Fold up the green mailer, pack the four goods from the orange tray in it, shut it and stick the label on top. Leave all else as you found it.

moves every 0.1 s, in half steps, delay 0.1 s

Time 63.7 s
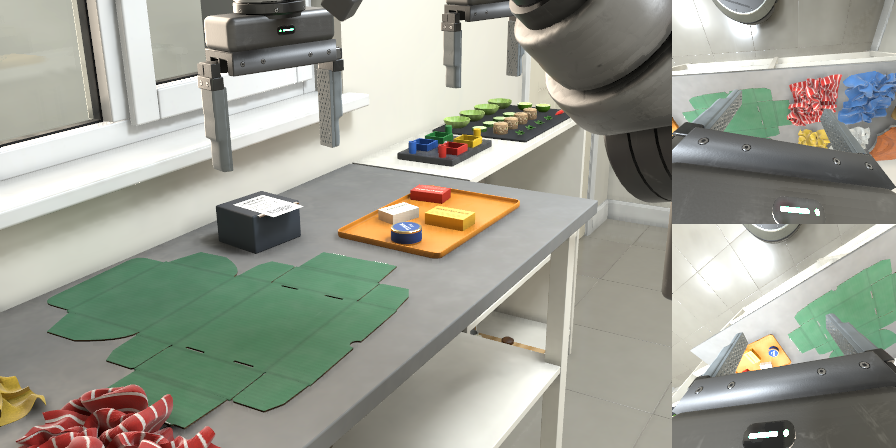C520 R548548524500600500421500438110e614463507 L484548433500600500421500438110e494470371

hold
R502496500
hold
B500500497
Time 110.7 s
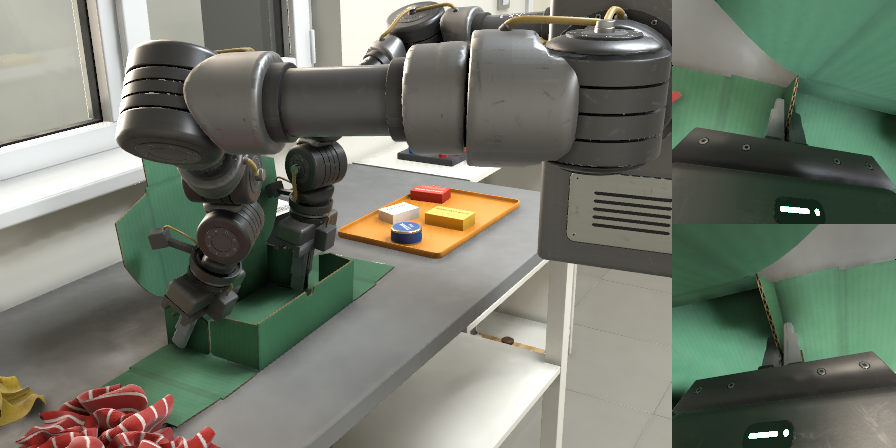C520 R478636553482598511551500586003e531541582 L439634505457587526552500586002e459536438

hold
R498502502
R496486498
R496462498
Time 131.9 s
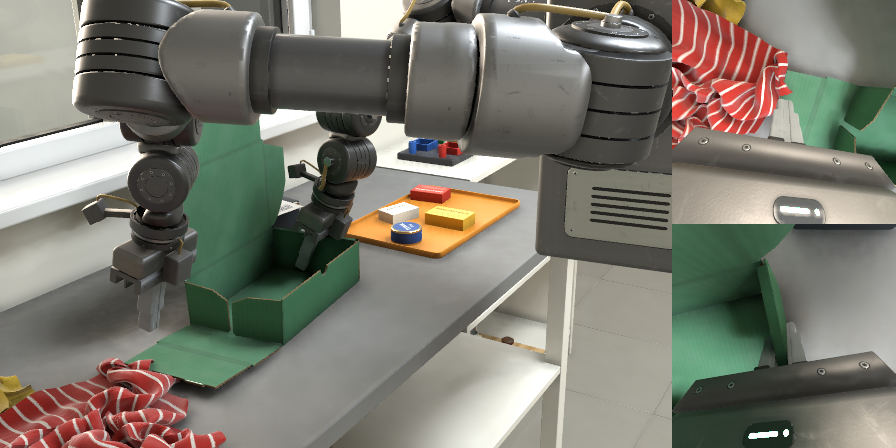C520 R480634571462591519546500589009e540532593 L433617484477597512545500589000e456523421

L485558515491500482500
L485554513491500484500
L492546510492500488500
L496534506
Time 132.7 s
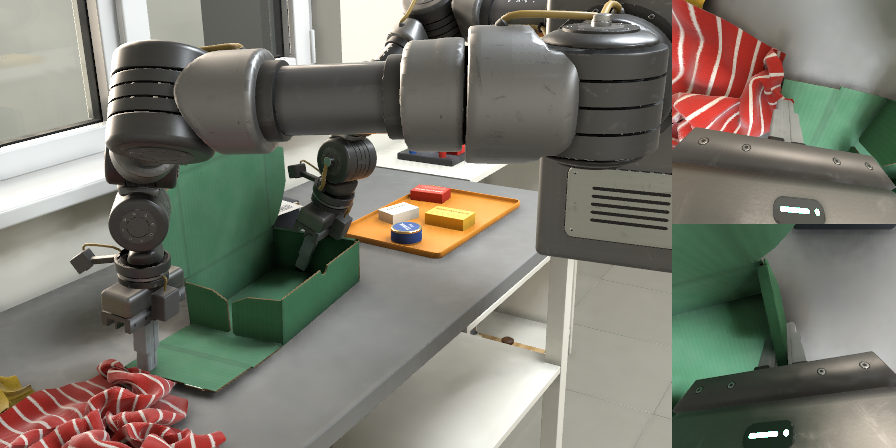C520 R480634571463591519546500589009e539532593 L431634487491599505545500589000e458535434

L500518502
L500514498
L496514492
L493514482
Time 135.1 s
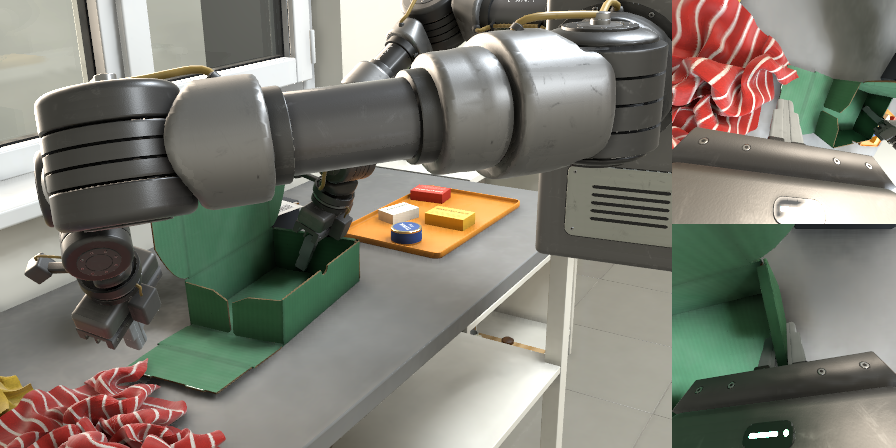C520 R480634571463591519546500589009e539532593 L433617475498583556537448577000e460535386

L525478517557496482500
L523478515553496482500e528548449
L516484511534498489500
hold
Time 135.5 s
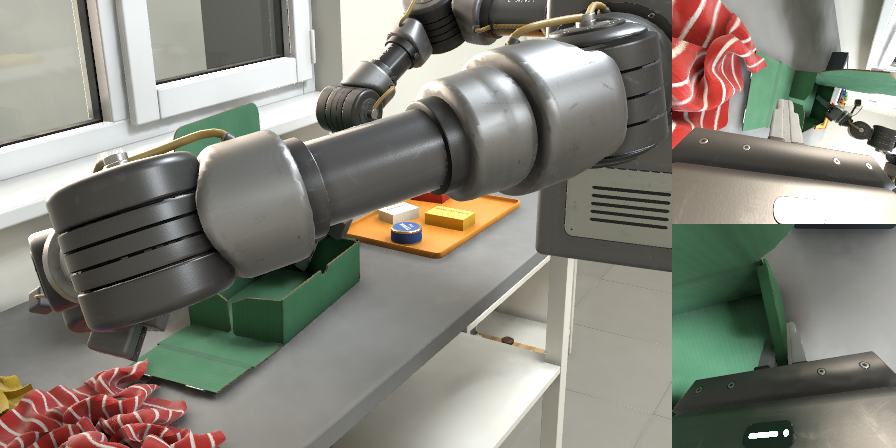C520 R480634571463591519546500589009e539532593 L438612478504556583526420554000e466545372

hold
L498504502500500498500
hold
hold
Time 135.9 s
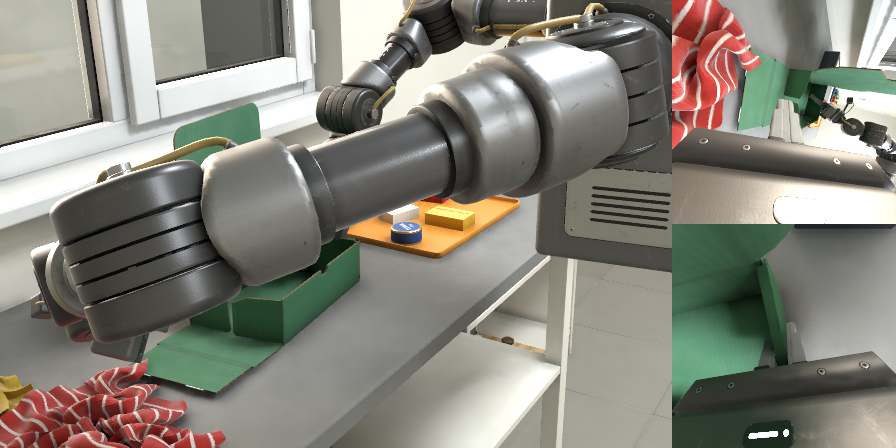C520 R480634571463591519546500589009e539532593 L438611478504554584526418551000e467546371

L490506504482480489540
L480512505467458479540
L474512505459450476540
L474512501457448474540
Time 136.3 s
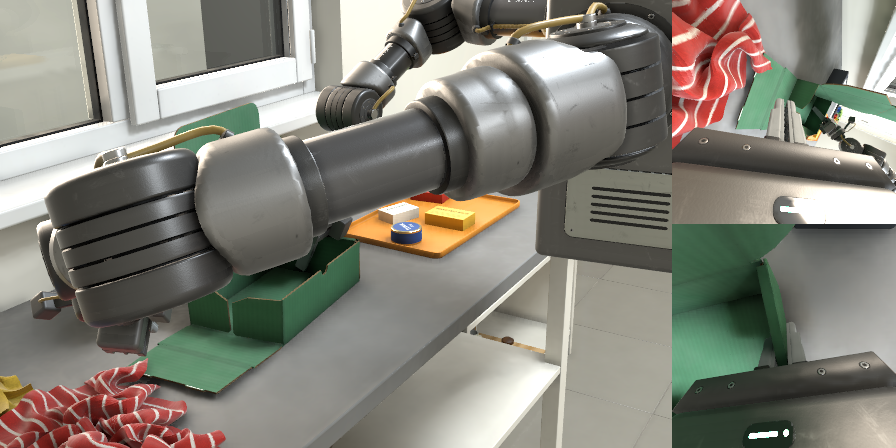C520 R480634571463591519546500589009e539532593 L436613478495566575507425566010e466544373

L476510499457450474538
L478510499457450474500
L478510499457448474500e468458599
L478510499457448474500
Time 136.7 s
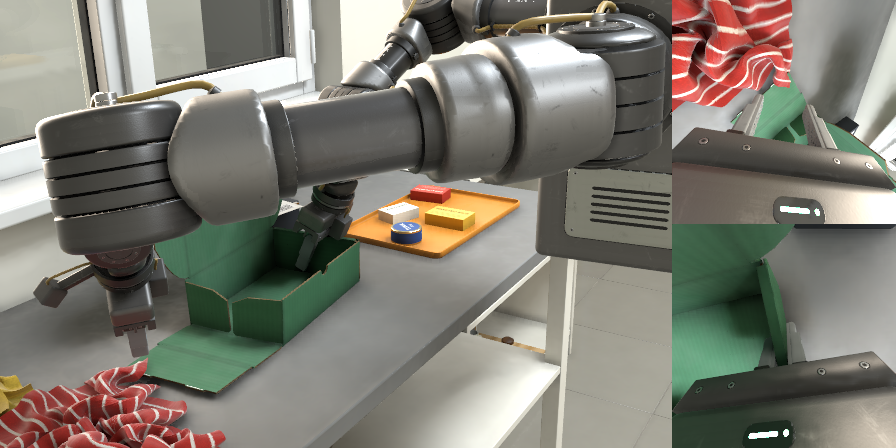C520 R480634571463591519546500589009e539532593 L431615477487586549468450580055e460538385

L480508497455450474500
L484508497455448474500
L486508497455448474500
L488508498459452474500e509476642
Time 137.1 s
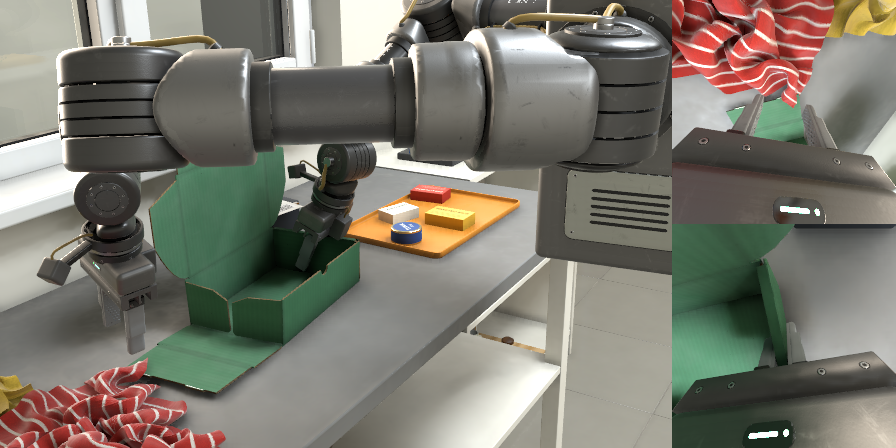C520 R480634571463591519546500589009e540533593 L427616476492598516433482572055e456531409

L492502502475468483500
hold
hold
L498502500498500500500
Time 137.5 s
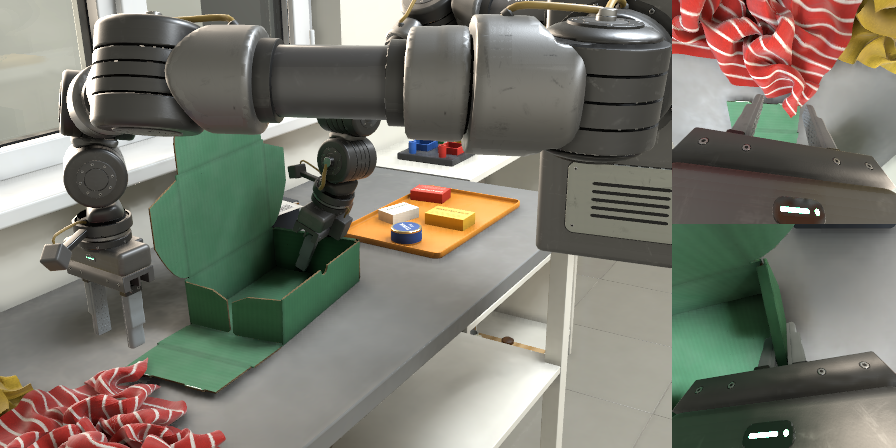C520 R480634571463591519546500589009e539532593 L426617476500600501420500560055e457528427

hold
hold
hold
hold
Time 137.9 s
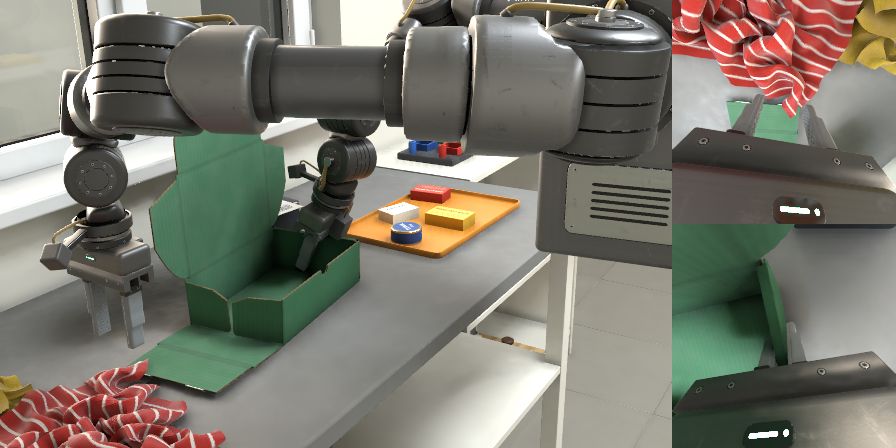C520 R480634571463591519546500589009e539532593 L426617476500600500420500560055e457528428

L492520510500496500505
L485538519500492500500
L483548525500490500500
L483544525500490500500
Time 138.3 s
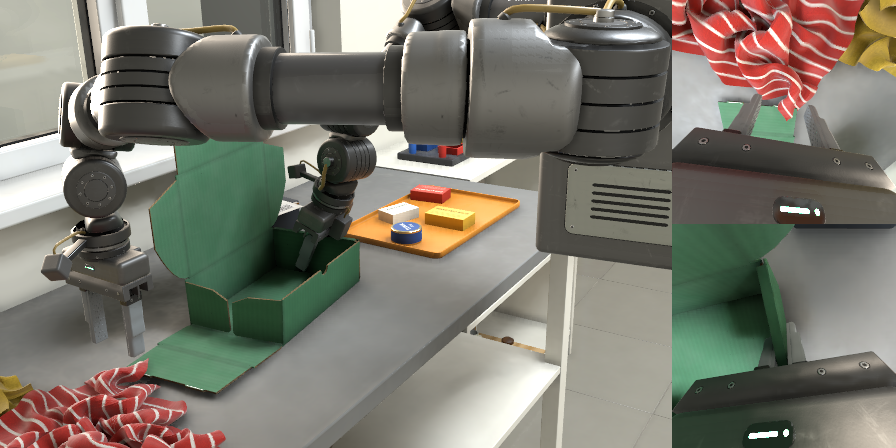C520 R480634571463591519546500589009e539532593 L424622479500600500418500557060e457531431

L487540518500492500500
L494536510
L496532504
L498532504
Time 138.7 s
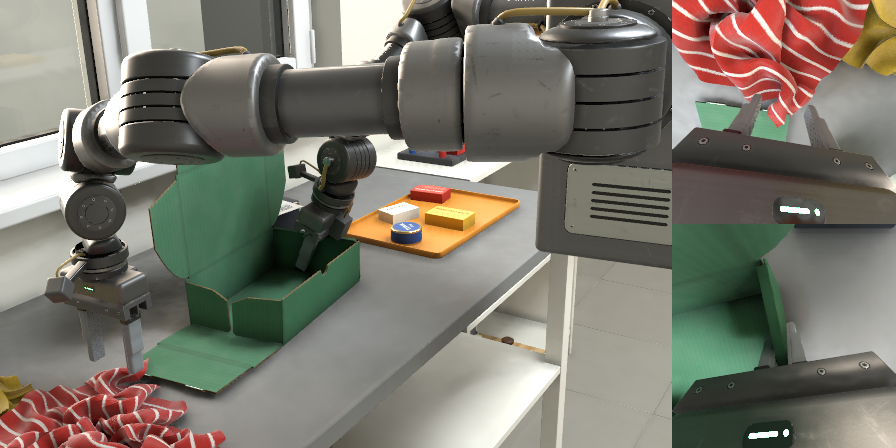C520 R480634571463591519546500589009e539532593 L422629481500600500415500553060e459537438

L498532502
L500530502
L500518500
L498506502
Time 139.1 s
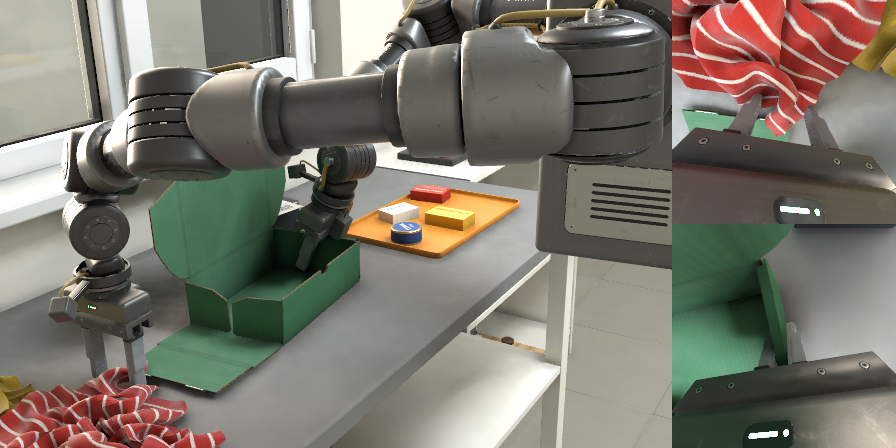C520 R480634571463591519546500589009e539532593 L422635481500600500415500553060e460542440

hold
L500502502500500500490
L500502502500500500490
L500502502500500500490
hold
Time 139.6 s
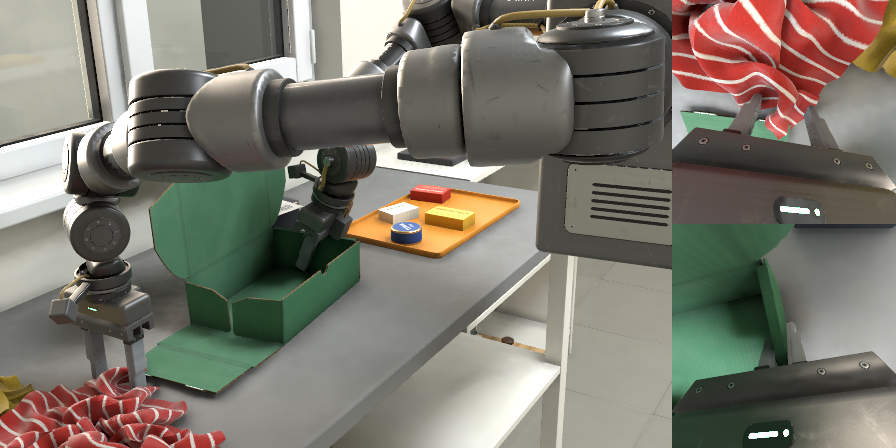C520 R480634571463591519546500589009e539532593 L422636481500600500415500553060e460542440

L498502502500500500490
L498502502500500500490
L500502502500500500460
L500500502
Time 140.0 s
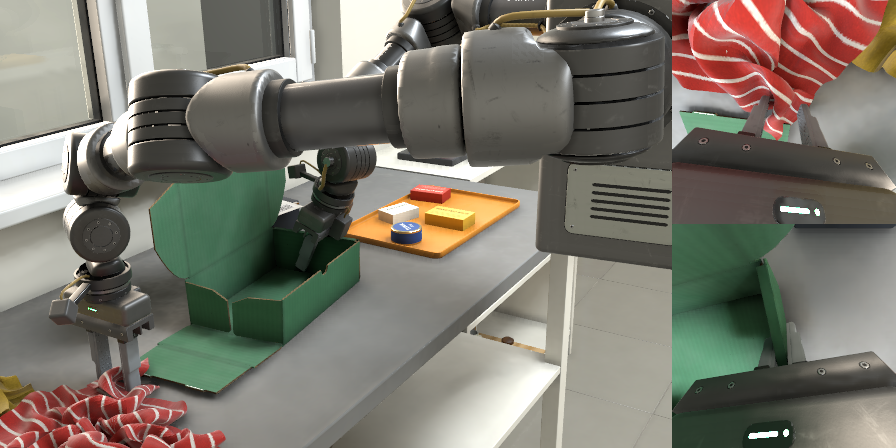C520 R480634571463591519546500589009e539532593 L422636481500600500415500553040e460542440

hold
hold
hold
hold
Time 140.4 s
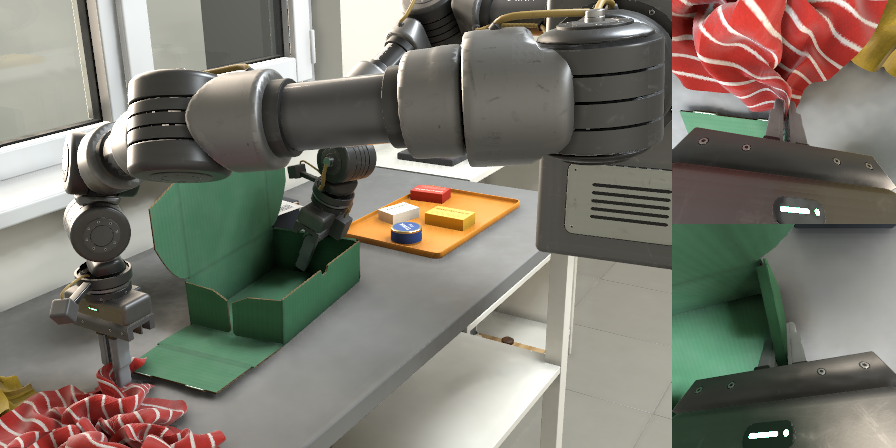C520 R480634571463591519546500589009e539532593 L422636482500600500415500553003e460542440

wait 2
L498500500
L494498496
L492496494
L492494494
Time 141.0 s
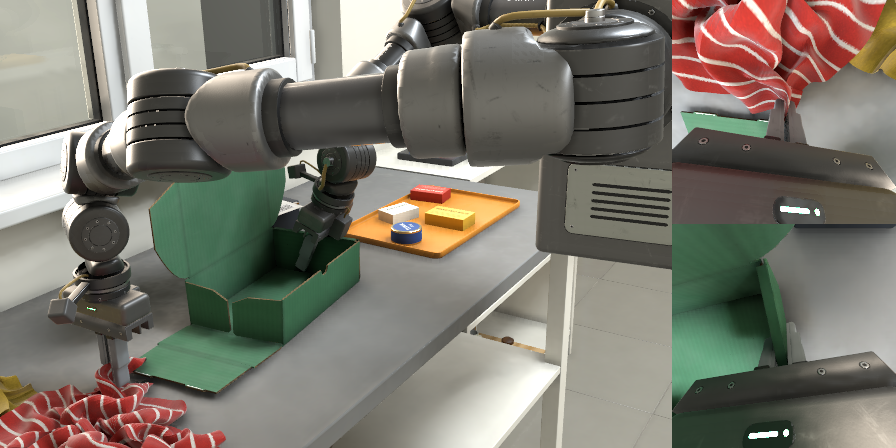C520 R480634571463591519546500589009e539532593 L422635481500600500415500553003e460542439

L492494494
L492496494
L492498492
L492498492
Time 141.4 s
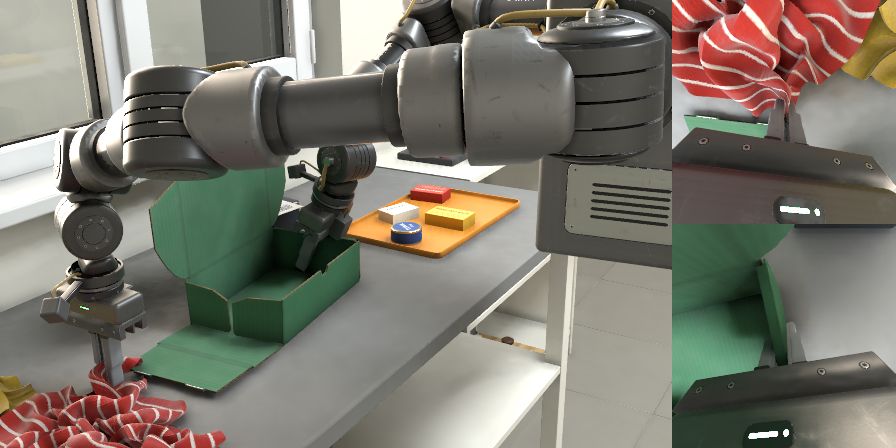C520 R480634571463591519546500589009e539532593 L421634479500600500415500553003e459541438

L492498492
L494500492
L494500492
L492500492
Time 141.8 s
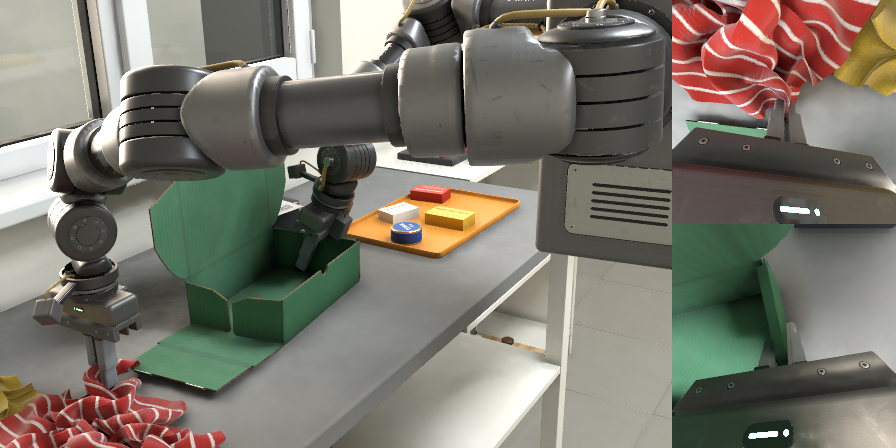C520 R480634571463591519546500589009e539532593 L419634477500600500415500553003e459541437

L492500492
L492500492
L492500492
L492498492
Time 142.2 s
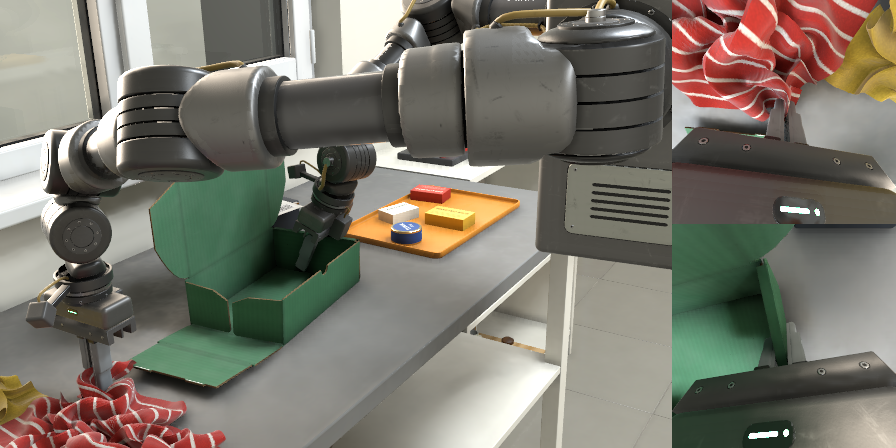C520 R480634571463591519546500589009e539532593 L418633475500600500415500553003e459540436

L494500490
L492500490
L492500492
L494500494
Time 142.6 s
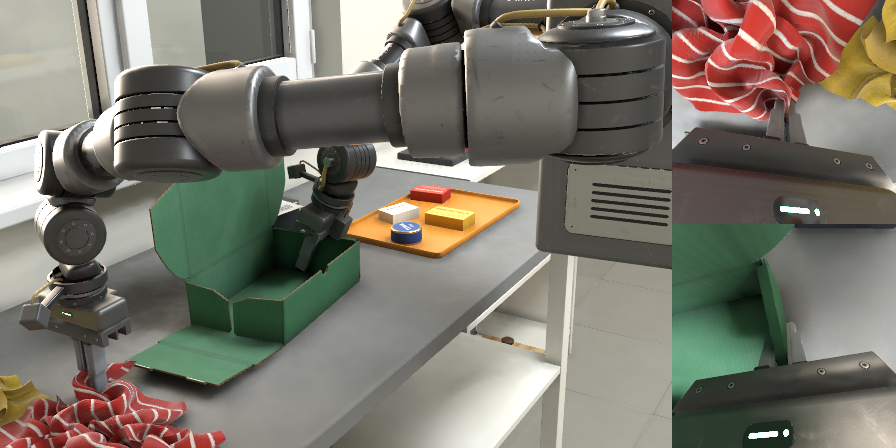C520 R480634571463591518545500589009e539532593 L417633473500600501415500553003e458540434

R500514506506500508500
R498514504
hold
hold
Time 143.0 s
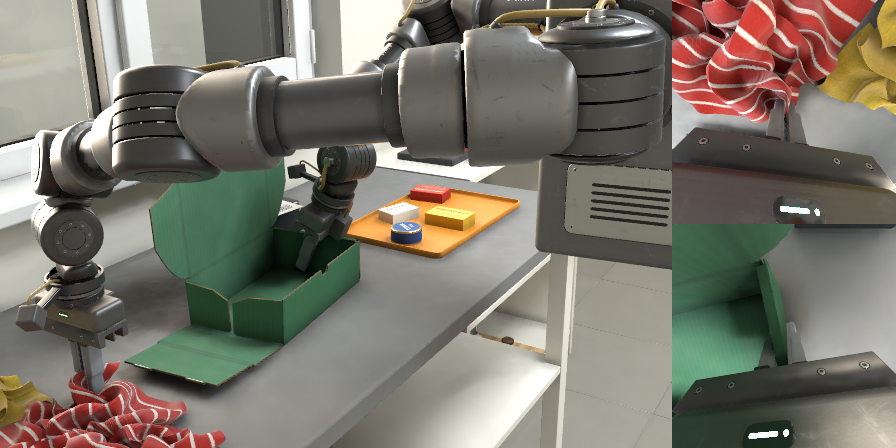C520 R480634571463591519546500589009e539532593 L417633472500600500415500553003e458540434

hold
hold
L502492488
L507484476
L507482468
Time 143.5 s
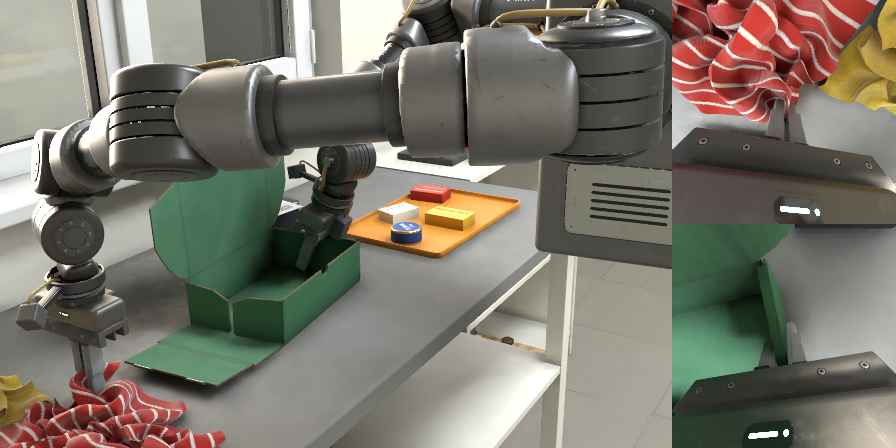C520 R480634571463591519546500589009e539532593 L417632471500600500415500553003e458540433

L509490468
L507500472
L507510478500500498527
L505510486
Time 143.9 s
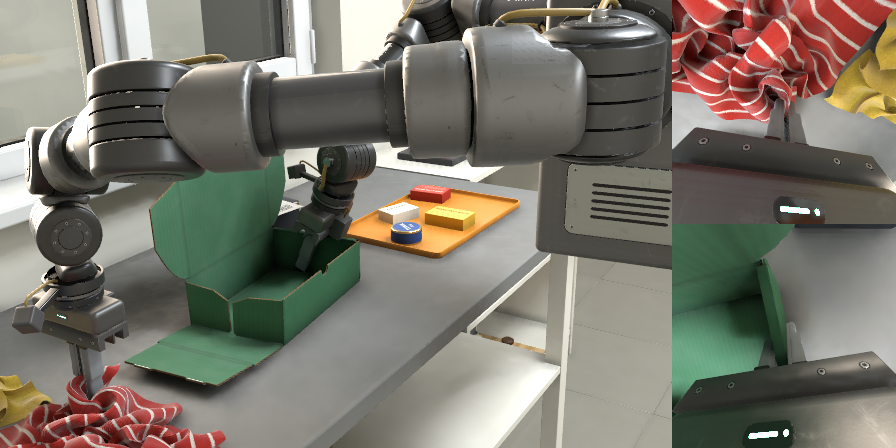C520 R480634571463591519545500589009e539532593 L419630465500600500415499553003e456537423

hold
hold
hold
hold
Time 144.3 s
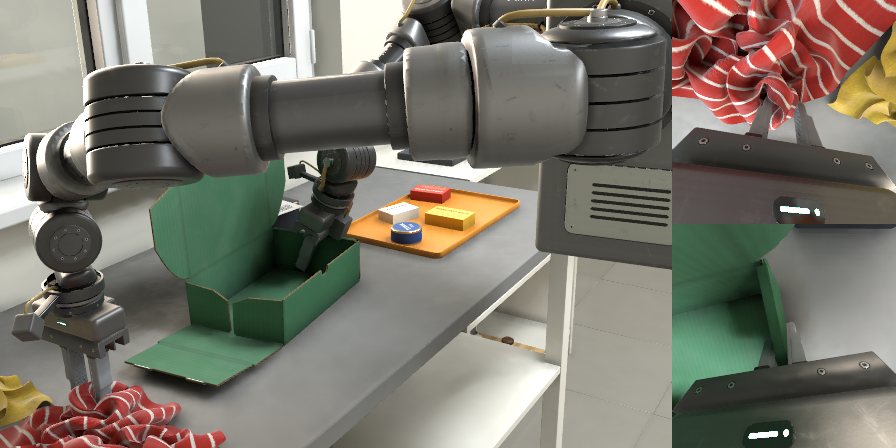C520 R480634571463591519545500589009e539532593 L420631463500600501415500553030e456538421

hold
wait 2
L500476502498504500500e500476500
L500452502498506500500
L500434502500508500500
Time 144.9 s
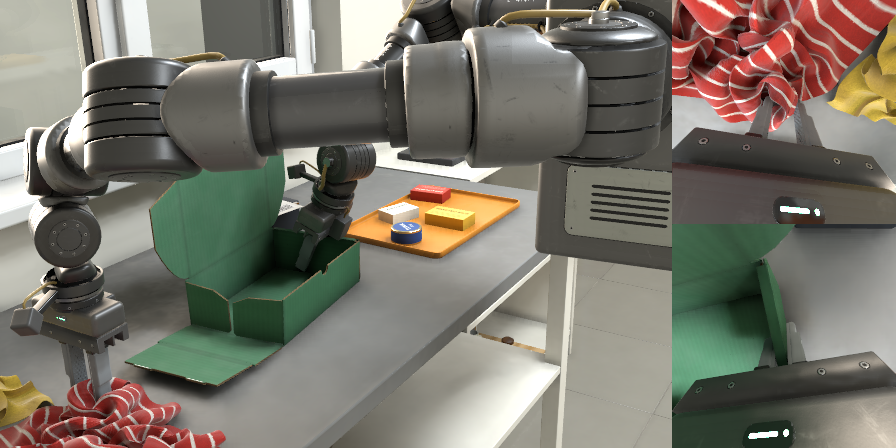C520 R480634571463591519545500589009e539532593 L419628463500600500416500554030e456536421

L502436502502510500470
L506446508508518504500
L512462512516528511500
L515478519527538517500
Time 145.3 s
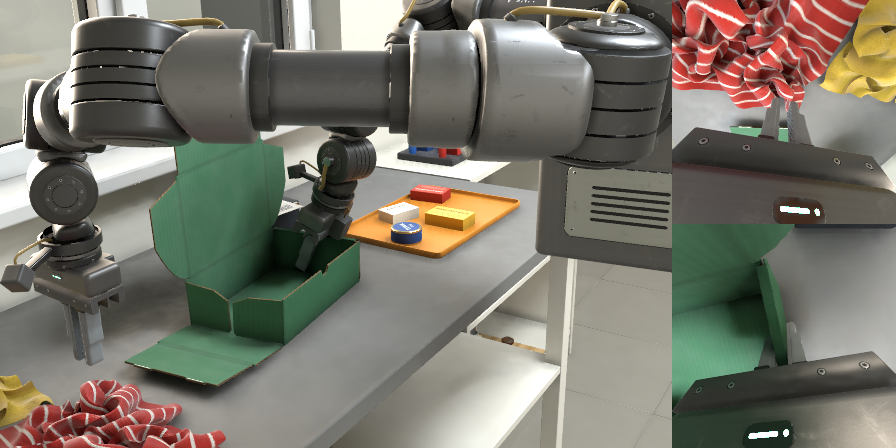C520 R480634571463591519545500589009e539532593 L421616464498600504422496563005e456527417

L515490521535544521500
L517496523537546521500
L521498523539546523500
L525498525539548523500e519526407
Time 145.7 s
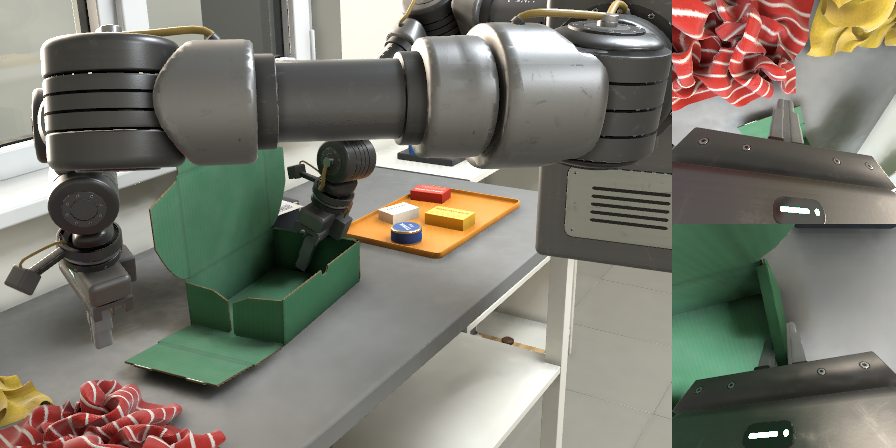C520 R480634571463591519545500589009e539532593 L424613468488595529447469579000e457528398

L527498525539548523500e521532417
L527500525539548523500e523536429
L527500523539548523500e524538437
L527498523541548524500
